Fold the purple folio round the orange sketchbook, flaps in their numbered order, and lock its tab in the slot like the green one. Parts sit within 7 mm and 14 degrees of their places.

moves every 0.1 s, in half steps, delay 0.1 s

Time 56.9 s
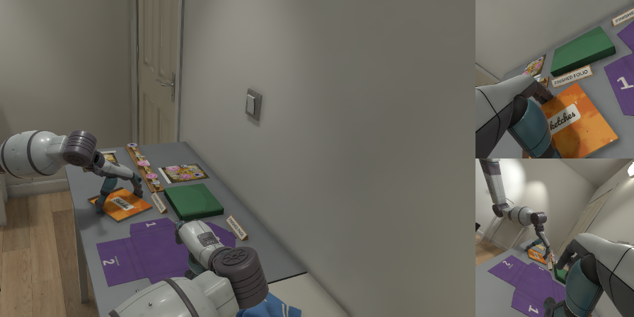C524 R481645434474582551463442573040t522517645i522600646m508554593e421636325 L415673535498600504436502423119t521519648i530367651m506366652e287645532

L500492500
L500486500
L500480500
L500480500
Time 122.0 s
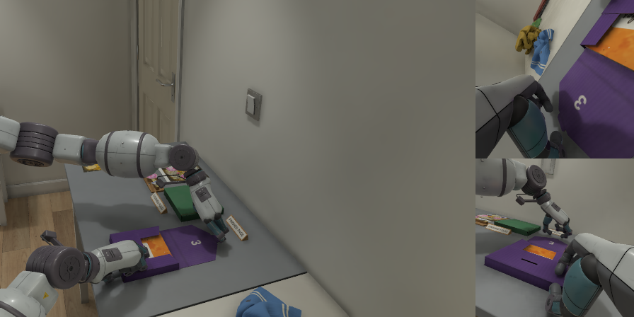C524 R443672449504588547583471548009t524538633i526579636m509554593e379660306 L499672499537591517456502590026t524474633i525410635m508445593e359621519

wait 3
L502502501
hold
Ri499503503
L503502499
hold
L502504501
Ri499503502 L502510504
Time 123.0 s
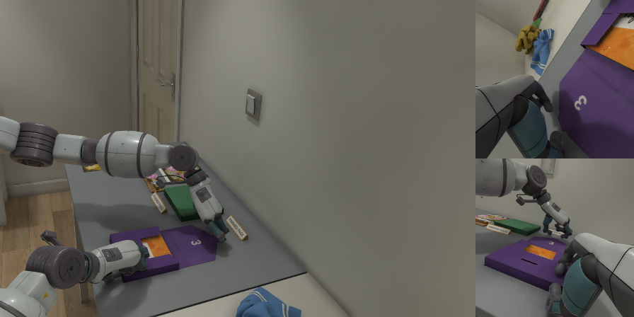C524 R443672449504588547583471548009t524538633i526579636m509554593e379660306 L499673499537591517456501590026t524474633i525410635m508445593e359621519

L503518507
L502520504
L501518503
L502514501
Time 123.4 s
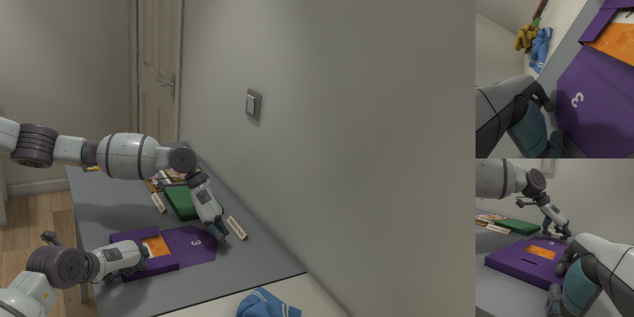C524 R444672449504588547583471548009t524538633i526579635m509554593e379660306 L499676499537591517456502590026t524474633i525410635m508445593e359622518

L502510501
L500510500
Ri499502502
hold
Lt501499500
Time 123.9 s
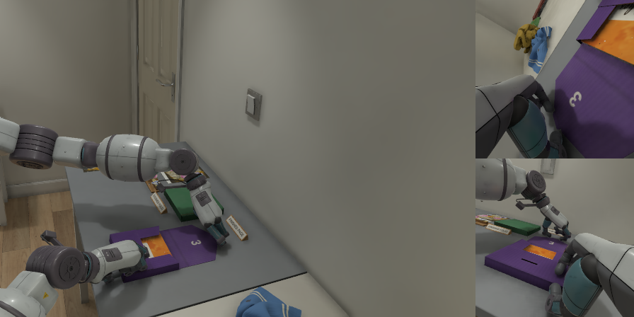C524 R443672449504588547583471548009t524538633i526579636m509554593e379660306 L499676499537591517455502590025t524474633i525410635m508445593e359622518

Li500501500
L502506501t501495500i501504500
L500504500
R502508501 Lt500496500i500504500
L501504503i500504500
L501504503t500498500i500504501
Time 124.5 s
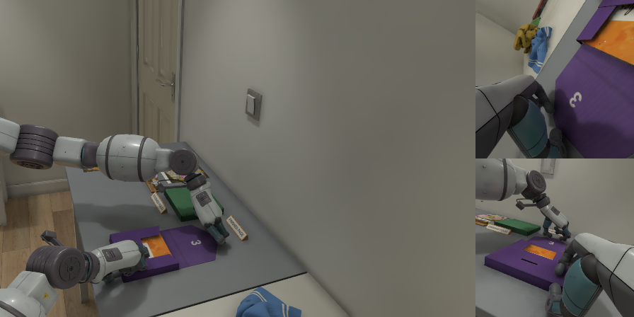C524 R443672449504588547583471548009t524538633i526579636m509554593e379660306 L499676499537591517456502590019t524469633i525414634m508445593e359622518

Ri499501501 Lt500498500i500504501
Lt500497500i500499500
Lt500501500i500501500
Lt500499499i500503499m500500499
Lt500497498i501506498m500501496
L499496502501500498500t500496498i501507498
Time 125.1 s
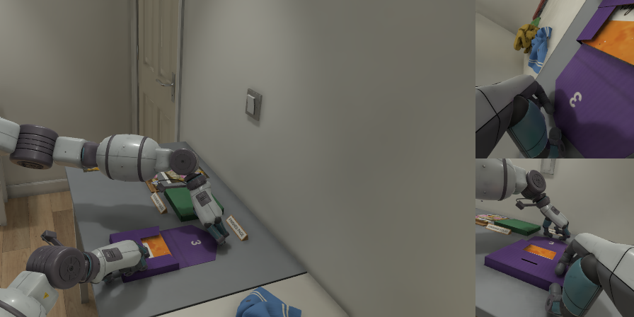C524 R443672449503588547583471548009t524538633i526579635m509554593e379660306 L499676499537591517456502590016t524468633i525416635m508446591e359622518

L499488502503500495500t501495499m500500496
L498476499505502489500m500500496
L495466497506502487500t500498500i500504499m500500496
Ri499501502 L490456496508500484500t500499500i501503499m500500496
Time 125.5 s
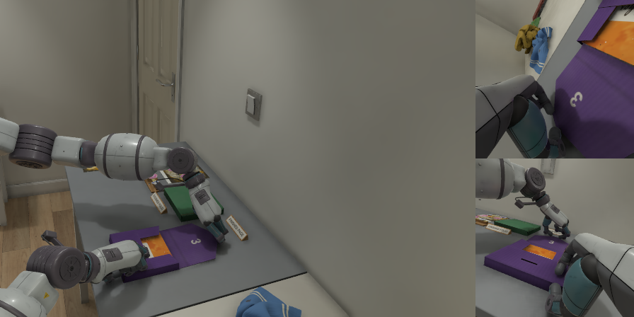C524 R444672449503588547583471548009t524538633i526579635m509554593e379660306 L499672499542589519456502590015t524467633i526417635m508446586e355623521

L485450493510500480500m500500497
L480446490511500476500m500499497e451506535
L474444486511500476500t500498499i500504498
L466444483512502474500m500499498
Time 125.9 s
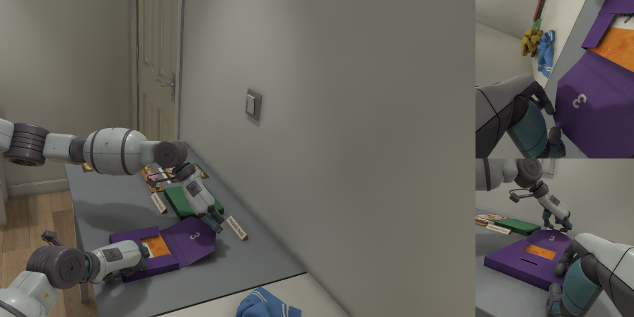C524 R444672449503588547583471548009t524538633i526579635m509554593e379660306 L495659498556578526456502590015t524467633i526417635m508445582e346624528

L462446481513502475500
L457452478513500475500t500497499
L454456475513500473500i501504499m500500499
L450464475512500474500m500500498
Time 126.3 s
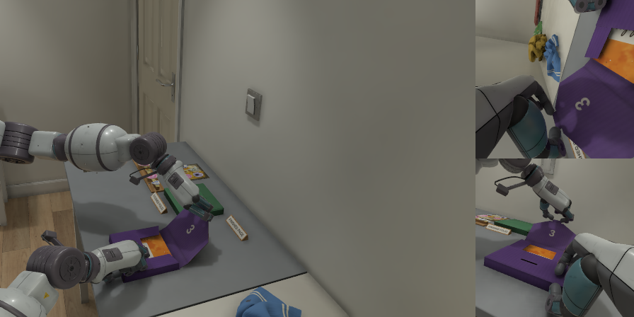C524 R444672449503588547583471548009t524538633i526579635m509554593e379660306 L487648493570563533456501590015t524467633i526418635m508445580e333628533

L448470474513502475500
L449478472512502477500t501496498i501505498
L452484474511500479500
Ri499502502 L461492480508500484500m500499500
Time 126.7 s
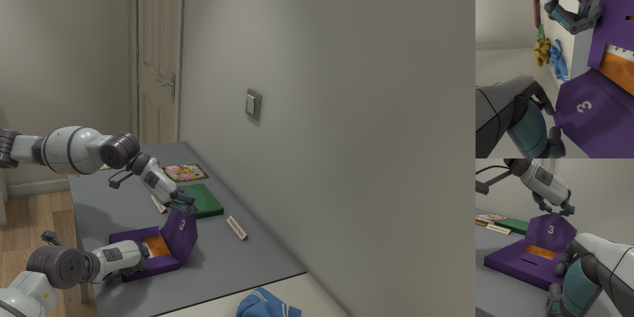C524 R444672449503588547583471548009t524538633i526579635m509554593e379660306 L477642489579549537457501590015t524467633i526418635m509445579e321635533

L472498485508500488500
L485502493504500493500
hold
Lt500494498i501507497
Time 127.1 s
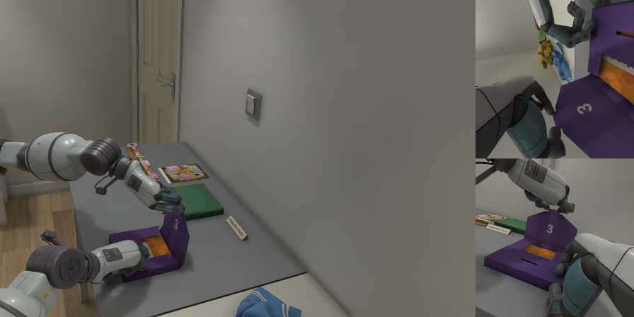C524 R443672449503588547583471548009t524538633i526579635m509554593e379660306 L472640486583541539457501590015t524466633i526418635m508444579e316639532

hold
Li501507498
Lt500498501i500503500m500501502
Lt498506505i499494504m500500507
Lt499512507i497487506m500503511
Lt497514506i497485506m500501510
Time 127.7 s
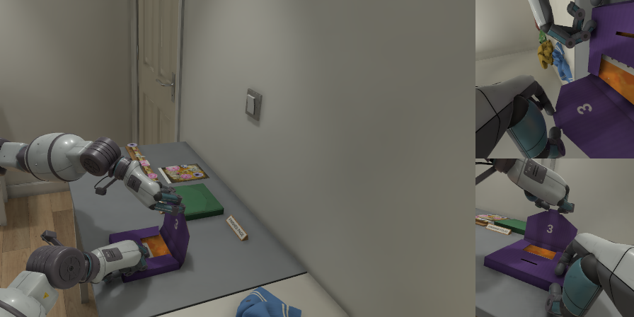C524 R444672449503588547583471548009t524538633i526579635m509554593e379660306 L472640486582541539457501590019t523469636i525415638m508445584e316639532

Li498490503m500500507
Ri499501501 Li499496501
Li500499500
hold
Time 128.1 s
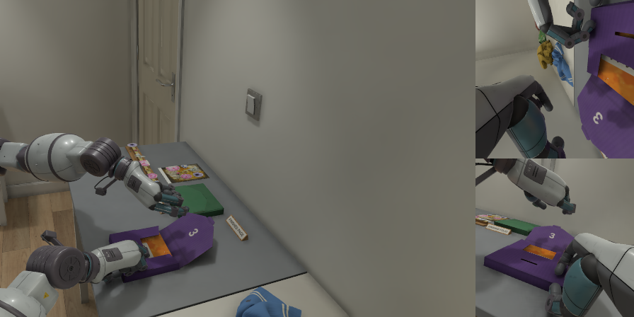C524 R444672449503588547583471548009t524538633i526579635m509554593e379660306 L472640486582541539457501590037t521481641i523403643m508445592e316639532

Lt502500500
hold
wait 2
L503502499497498501500
L504502500493494503500
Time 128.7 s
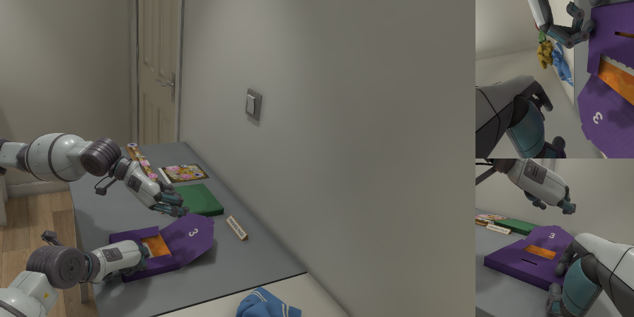C524 R444672449503588547583471548009t524538633i526579635m509554593e379660306 L472640486582542539456501590037t523481641i523403642m508445593e316639532

L508502503487486506500
Ri499501502 L510502504481480507500
L511502502477476509500
L511502505476474511500
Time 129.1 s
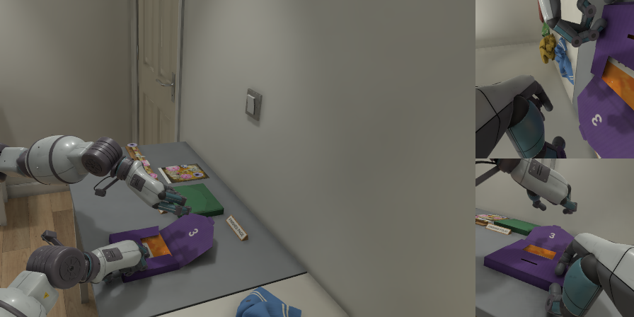C524 R444672449503588547583471548009t524538633i526579635m509554593e379660306 L474641487576549543447508584037t523481641i523403642m508445593e319645525

L513502506475474510500
L513502506475474510500
L513504506475474510500
L513502506476474511500
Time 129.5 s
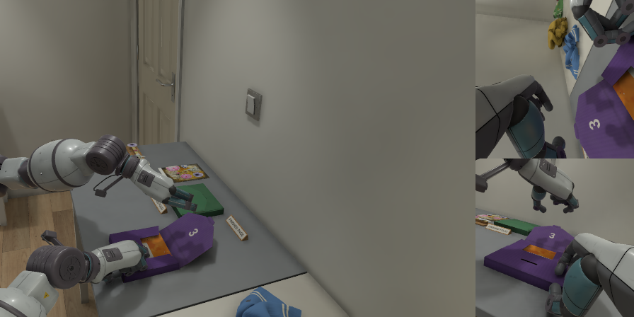C524 R444672449503588547583471548009t524538633i526579635m509554593e379660306 L476642488562565545430519568037t523481641i523403642m508445593e325651515

L513502506477474509500
L515502507476474508500
L515504507475474510500
L513502506476474511500
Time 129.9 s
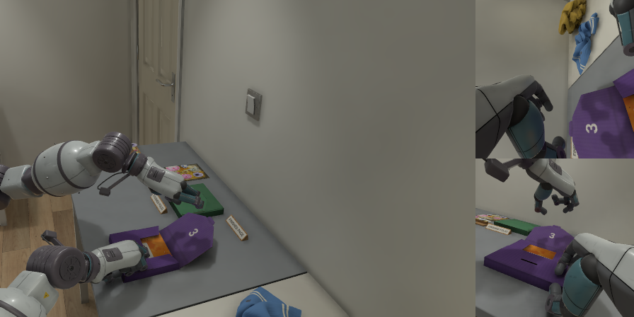C524 R444672449504588547583471548009t524538633i526579635m509554593e379660306 L478643489548577542417524550037t523481641i523403642m508445593e331654505

L513502506476474511500
L513504506476474511500
L513502509477474509500e533494478
L513502509476474508500e529482502
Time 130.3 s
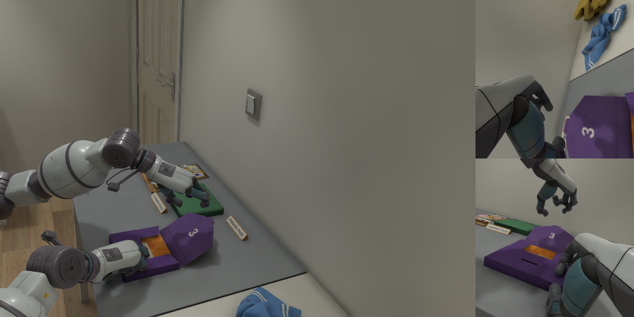C524 R444672449504588547583471548009t524538633i526579635m509554593e379660306 L479643490536586536408525532037t523481641i523403642m508445593e339654498

L512504510475474510500e528476515
L512504510475474510500e529472518
L513504509476474511500e526472519
L513502509476474511500e526470519
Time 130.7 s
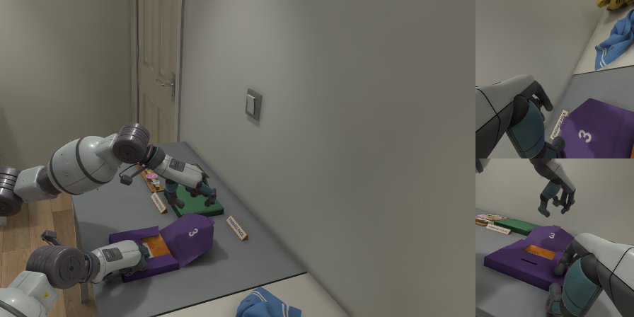C524 R444672449504588547583471548009t524538633i526579635m509554593e379660306 L481644492523594526403522509037t523481641i523403642m508445593e344649502

L512504508475476510500e523470519
L512504510475476510500e521472518
L512504510476476508500e522478507
L512504508479478508500e520482506
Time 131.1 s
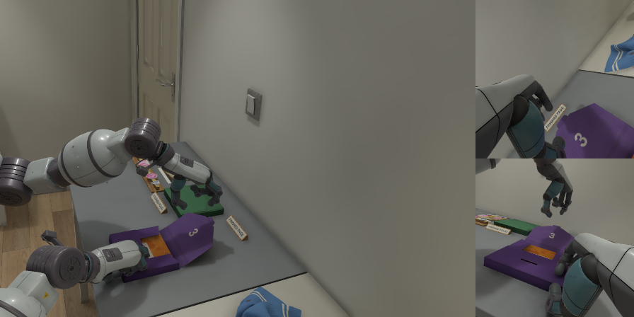C524 R444672449504588547583471548009t524538633i526579635m509554593e379660306 L483645493511599510402513485037t523481641i523403642m508445593e349643505

L508502505484482506500e515482510
L506502506490488505500e508484514
Le504490509
hold
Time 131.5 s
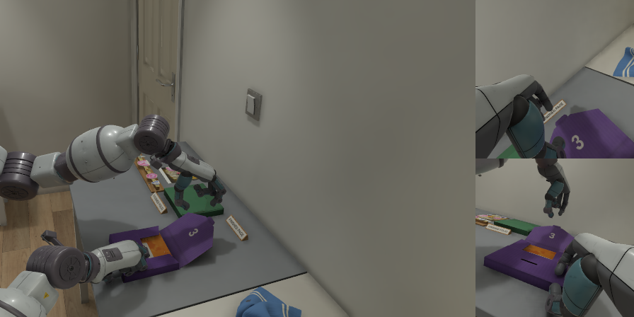C524 R444672449504588547583471548009t524538633i526579635m509554593e379660306 L484646494507600502404507475037t523481641i523403642m508445593e352640507

hold
hold
L502508501499500502500t501497495i501504495
Ri500502501 L505514503t502495493i502505493
L508524505498500503500t501495494i501505494
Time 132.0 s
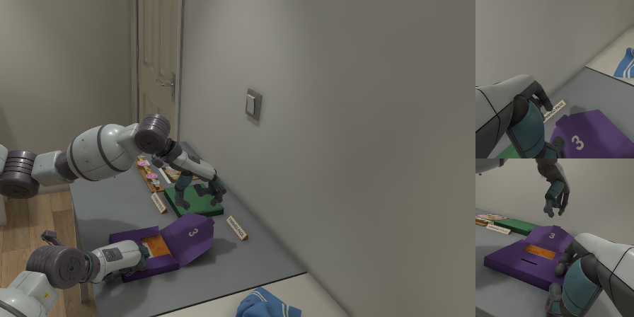C524 R444672449503588547583471548009t524538633i526579635m509554593e379660306 L485647494506600502403507475032t524478637i524407638m508445593e352640506

L511532505500500504500t501496497
L511534505498498506500t500497501i501504499m500500499
Ri499501502 L510534506498498506500t500502500i500501500m500501500
L508526505t500501500
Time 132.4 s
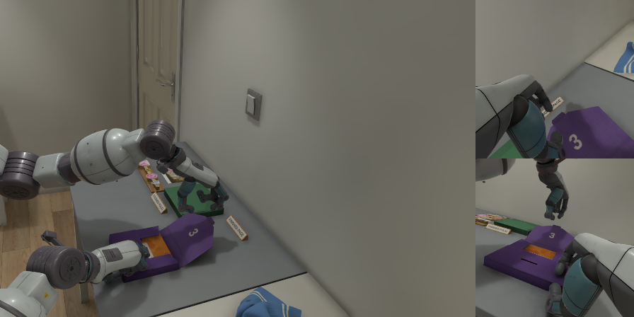C524 R444672449503588547583471548009t524538633i527579635m509554593e379660306 L486652495503600501403503474026t524474635i525410635m508445592e353640505

L507520504499500502500t500496498i501505498m500500499
L508522505t500500499i500499500m500500501
L512530508t500500499i500499500m500500501e500492512
L511534505t500501500m500500501e497492512
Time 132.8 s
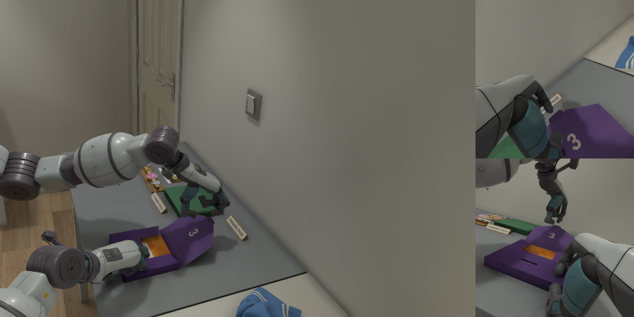C524 R444672449503588547583471548009t524538633i526579635m509554593e379660306 L488658496501600500403501474025t524474633i525411635m508446593e354639505

L510532506
L504528500
L497522498501500498500
L490516496502500494500
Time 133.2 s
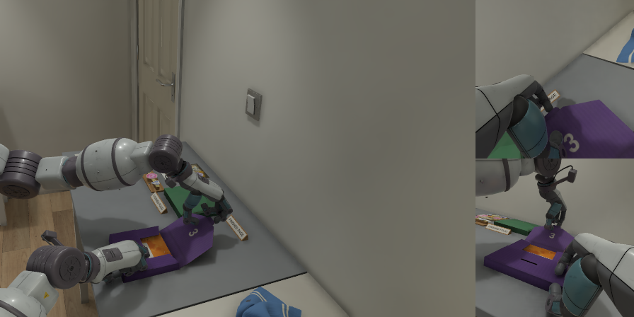C524 R444672449503588547583471548009t524538633i526579635m509554593e379660306 L489664496502600500403502474025t524474633i525410635m508446593e353640505

L489510495504500486500
L489502495506500475500
L489498495508500469500
L490496496509500468500
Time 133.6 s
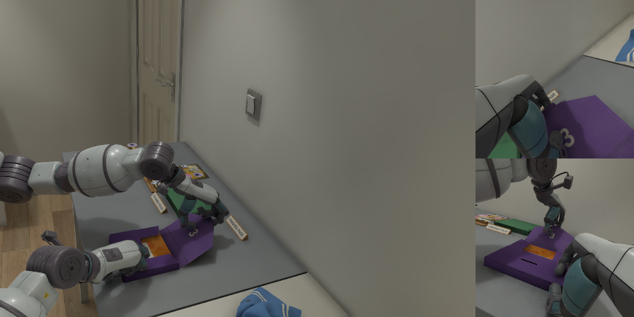C524 R444672449503588547583471548009t524538633i526579635m509554593e379660306 L488665495514599504405515474026t524474633i525410635m508446593e343647505

L492496495510500466500
L492498495509500468500
L492500495509500470500i500501500
Ri499501502 L492500495508500472500e453532489
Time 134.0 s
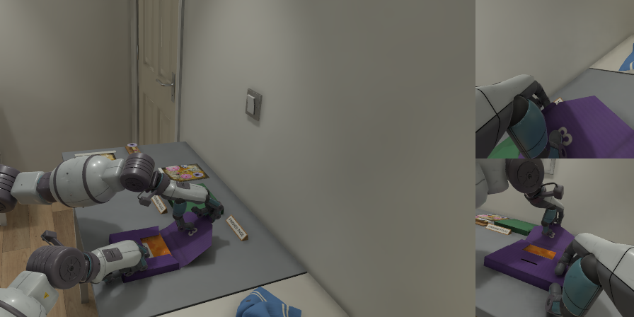C524 R444672449503588547583471548009t524538633i526579635m509554593e379660306 L487663495536593510410537476026t524473632i525408636m508446593e333654504

L492502495507500474500i500500499e454530487
L492504495506500475500t501498501i500503499m500500498
L492506495507500478500t501495500i501507498m500501496
L492508495504500483500t501494499i501510497
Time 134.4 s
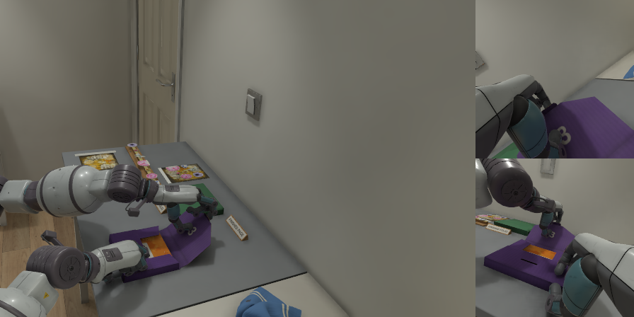C524 R444672449503588547583471548009t524538633i526579635m509554593e379660306 L485662494553584514419555478024t524470632i524406636m509446591e325660501

L492508495503500488500t501495500m500500496
L496508495503500492500m500500496
L498510496t500499501i501509498m500500496
Li501508498m500500496
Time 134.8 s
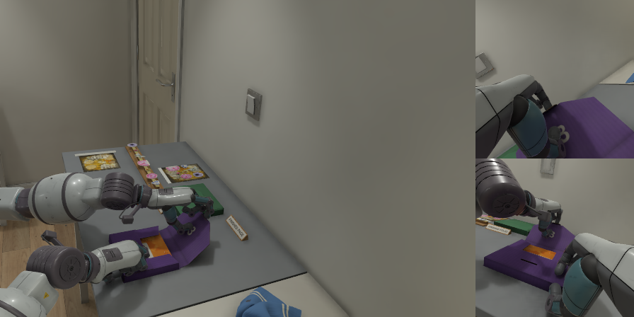C524 R444672449503588547583471548009t524538633i526579635m509554593e379660306 L484662493558580516423560479019t524466631i524406636m509446587e322662498

Lt500502500m500500496
Li501506498m500500496
Lt500503501m500500497
Lt500503501i501505499m500499498
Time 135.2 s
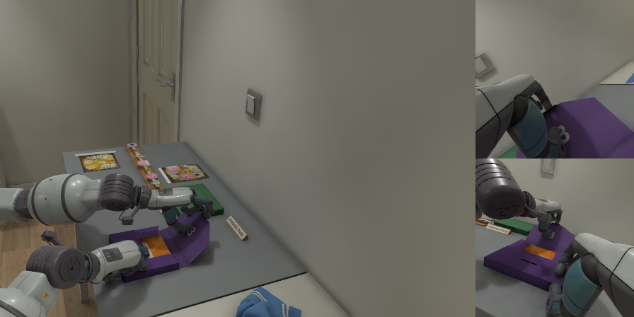C524 R444672449504588547583471548008t524538633i526578635m509554593e379660306 L484662493558580516423560479021t524467631i524406636m509446581e322662498

L501502498501500498500t500504501i501504499m500500502
L503498502t500506502i501503499m500500508
L509494513500500504500t500507502i500502499m500502510
Ri499502501 L515492524496500514500t500506501m500499508
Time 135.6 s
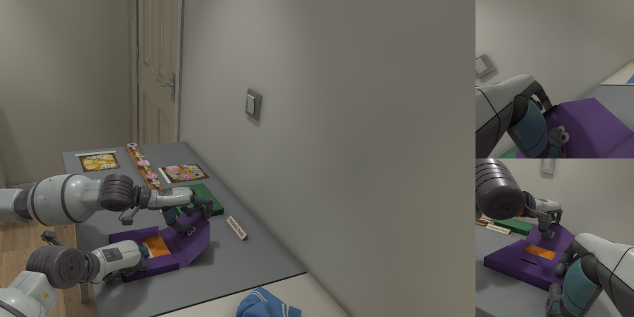C524 R444672449504588547583471548009t524538633i526579635m509554593e379660306 L485661494558580516423560479024t524472633i525407636m509447586e322661499

L513494527493500522500i500501499m500499505
L506500525493500526500
L500504522492500528500
L498506522492502528500
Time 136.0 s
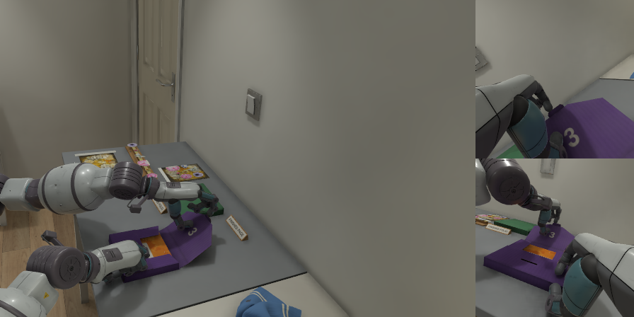C524 R444672449503588547583471548009t524538633i526579635m509554593e379660306 L486661499545588512415547476028t524476633i525408635m509446593e330654506

L496510526491502532500e533458538
L492514528490500534500e537456535
L494512520491500530500
Ri499502502 L498510511493500526500
